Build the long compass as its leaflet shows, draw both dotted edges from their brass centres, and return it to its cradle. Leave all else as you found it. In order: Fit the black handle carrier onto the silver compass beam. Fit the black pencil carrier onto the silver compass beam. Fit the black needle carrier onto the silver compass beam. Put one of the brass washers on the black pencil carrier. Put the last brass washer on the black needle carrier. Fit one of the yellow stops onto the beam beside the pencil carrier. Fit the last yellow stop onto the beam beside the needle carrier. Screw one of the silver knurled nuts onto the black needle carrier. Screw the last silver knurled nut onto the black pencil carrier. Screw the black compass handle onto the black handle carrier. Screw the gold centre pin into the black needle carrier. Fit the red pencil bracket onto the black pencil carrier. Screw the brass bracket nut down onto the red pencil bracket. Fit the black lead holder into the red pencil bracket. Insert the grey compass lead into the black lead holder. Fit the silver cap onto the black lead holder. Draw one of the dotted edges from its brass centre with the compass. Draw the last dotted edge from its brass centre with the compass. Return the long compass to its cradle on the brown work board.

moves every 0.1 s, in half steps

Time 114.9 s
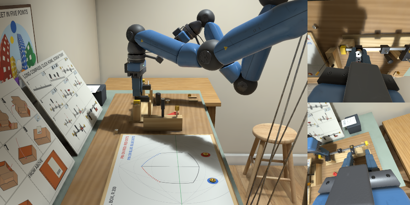C518 R509556597425565510514500599040e594583568 L482587547500600500534500594019e546540498

L502500498500616498500
L502500498500618500500
L502500498500618500500
L502500498498616500500
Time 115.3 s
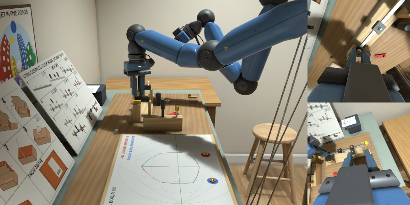C518 R509556597425565510514500599040e594583568 L483588547499600500595501532019e546540498

L502500498498616498500
L500500498498616498500
L500500498500616500500
L500500498500616500500
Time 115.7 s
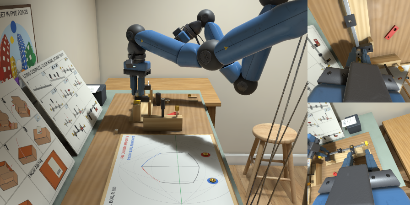C518 R509556597425565510514500599040e594583568 L483588547500600500585500447019e546540498

L500500498500616500500
L500500500500616500500
L500500500500616500500
L500500500500618500500
